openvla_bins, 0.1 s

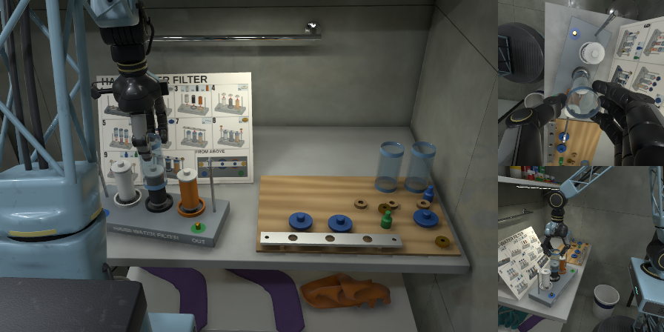R -230 -53 1053, 4 80 59, -5 -59 80, 52, tips 0 -35 175, 30 28 177, 0 40 179, -30 26 176. Base. Camera 780, -3 -81 -58

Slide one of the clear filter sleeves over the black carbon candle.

129 133 131 128 128 128 63 128 128 128 128 128 128 128 128 128 128 128 128 128 128 128
